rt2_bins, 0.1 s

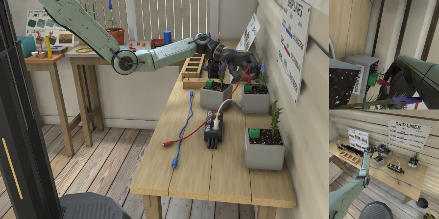R 822 -26 941, 19 -86 -47, 98 18 6, 6, tips 22 37 128, 24 72 131, 8 52 89, -13 48 79. Base. Camera 384 -1158 1385, 7 90 -43, 99 -10 -5

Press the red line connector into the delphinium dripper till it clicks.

0 128 128 128 128 128 128 251 128 130 128 128 126 128 128 128 128 128 128 128 128 128 128
